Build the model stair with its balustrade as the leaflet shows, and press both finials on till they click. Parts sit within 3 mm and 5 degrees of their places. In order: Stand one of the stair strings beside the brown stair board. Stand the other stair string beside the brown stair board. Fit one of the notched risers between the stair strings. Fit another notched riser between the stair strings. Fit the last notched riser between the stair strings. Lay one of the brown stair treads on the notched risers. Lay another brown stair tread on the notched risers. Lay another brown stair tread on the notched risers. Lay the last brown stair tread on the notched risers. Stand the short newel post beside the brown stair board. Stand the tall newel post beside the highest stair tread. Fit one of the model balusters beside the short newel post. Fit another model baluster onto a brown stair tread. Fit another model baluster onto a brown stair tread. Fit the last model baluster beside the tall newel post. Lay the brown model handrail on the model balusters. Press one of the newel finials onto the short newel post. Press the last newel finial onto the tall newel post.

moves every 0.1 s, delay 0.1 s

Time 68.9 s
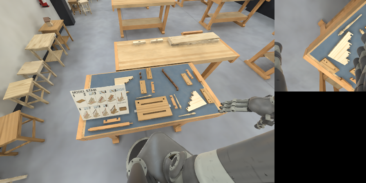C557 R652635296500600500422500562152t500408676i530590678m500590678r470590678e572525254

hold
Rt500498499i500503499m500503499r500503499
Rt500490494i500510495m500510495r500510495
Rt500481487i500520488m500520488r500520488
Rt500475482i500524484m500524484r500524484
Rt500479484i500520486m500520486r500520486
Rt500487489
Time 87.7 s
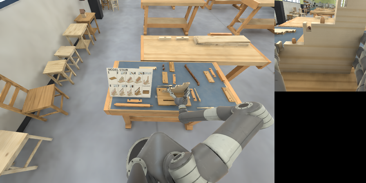C557 R604696382503500600600500497152t500403673i530585678m500585678r470586678e632606287

R499502500
R499502499
R499502499499501500500
hold
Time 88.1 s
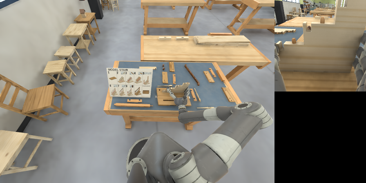C557 R603697382503500600600500497152t500403673i530585678m500585678r470586678e632606287

hold
hold
R500501499t500518507i500491502m500490503r500491502
Rt500501500i500500501m500500501r500500501
Rt500499499i500501500m500501500r500502500
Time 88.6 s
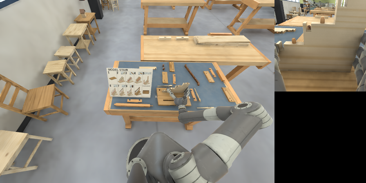C557 R603697382503500600600500497152t500402673i530586678m500586678r470586678e632606287

Rt500498498i500502500m500502500r500502500
Rt500497498i500503500m500503500r500503500
Rt500494496i500510496m500510496r500509496
Ri500511496m500510496r500510496
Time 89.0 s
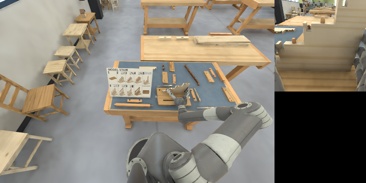C557 R603697382504500600600501496152t500399670i530591677m500591677r470591677e632606287

Rt500499499i500508496r500507496
Rt500502501
Rt500503502
Rt500502502
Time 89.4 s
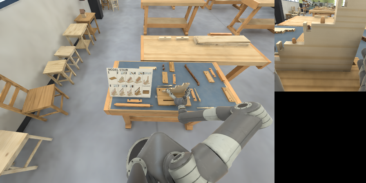C557 R603697382504500600600500496152t500398670i530599673m500598674r470598673e632606287

hold
Rt500501501
hold
hold
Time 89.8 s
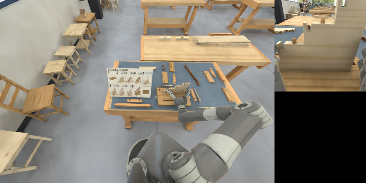C557 R603697382504500600600500496152t500399671i530599673m500598674r470598673e632606287

hold
R500499496
R499497490
R499493482
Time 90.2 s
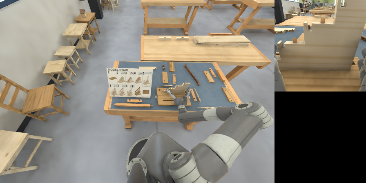C557 R603696380504500600600500496152t500399671i530599673m500598674r470598673e632606286

R500489477
R500481478
R499472482
R499460489501500500500
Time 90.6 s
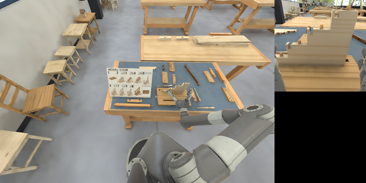C557 R603688370504501600600500496152t500399671i530599673m500598674r470598673e634597281

R500452495
R500450499
R500450501
R500451501
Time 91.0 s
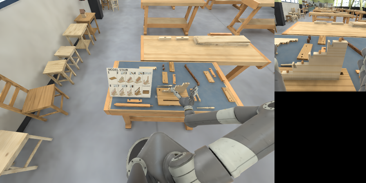C557 R603667369504501600600501496152t500399671i530599673m500598674r470598673e628575276

R500451500e477451482
R500449500e472450479
R501446500e464448478
R500448500e460451478
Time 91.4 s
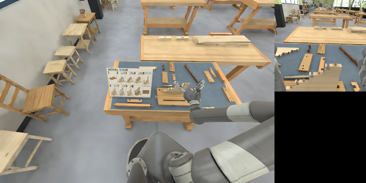C557 R603644369504500600600501496152t500399671i530599673m500599674r470598673e614551267

R499451500e458457478
R500455500e459463478
R500460500
R500472500
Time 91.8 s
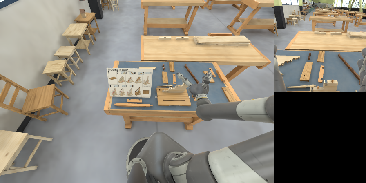C557 R603624369504500600600501496152t500399671i530599673m500599674r470598673e596534257

R500484500
R502493500
R501498500
hold
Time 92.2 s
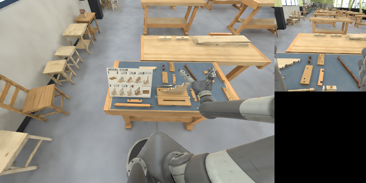C557 R603619369504500600600501496152t500399671i530599673m500599674r470598673e591531255

hold
B503500503
B510500513
B521500527
R500501503 B532501539
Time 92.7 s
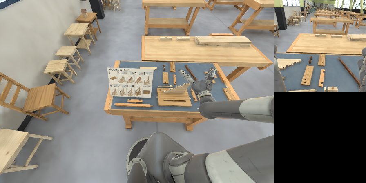C557 R603619369504500600600500496152t500399671i530599673m500599674r470598673e592532258

B541502549
B547502558
R499500501 B552503564
B554503569
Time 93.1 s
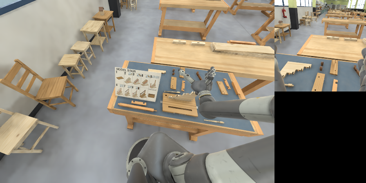C557 R603619369504500600600501496152t500399671i530599673m500599674r470598673e592532260

B554503569
B552503567
B547503562
B540502552
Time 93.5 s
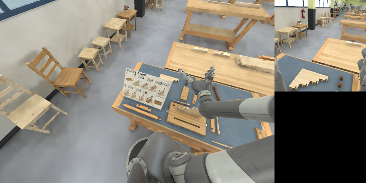C557 R603619369504500600600501496152t500399671i530599673m500599674r470598673e592531258

B532501540
R500499498 B521501528
B510500514
R501499497
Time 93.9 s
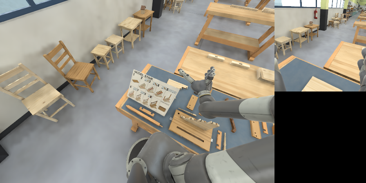C557 R603620369504500600600501496152t500399671i530599673m500599674r470598673e591531255

hold
hold
hold
hold
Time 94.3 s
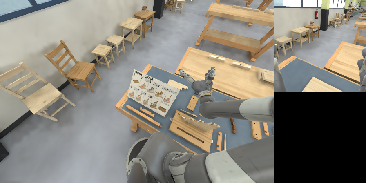C557 R603619369504500600600501496152t500399671i530599673m500599674r470598673e591532255

hold
hold
hold
R500500504499497500500r500501500
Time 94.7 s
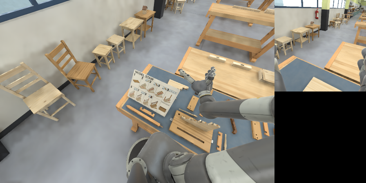C557 R603619369504500600600501496152t500399671i530599673m500599674r470598673e591532255

R501499508497494500500
R503499515493489499500
R503498521491485498500
R504498525489482498500
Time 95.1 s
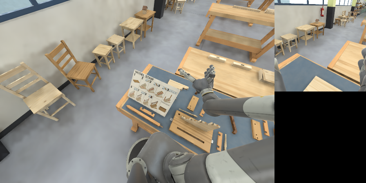C557 R604619374492507599600500508152t500399671i530599673m500599674r470599673e592532255

R505499527488480497500
R506500527488480496500
R506502525488480495500e513513519
R505504524488480494500e507514530
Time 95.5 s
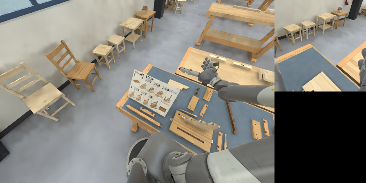C557 R605619386464524590593499537152t500399671i530599673m500599674r470599673e598537260

R503509522488479493500e504518539
R502516519488477492500e505524545
R502524514489475490500e510531544
R502531510489474488500
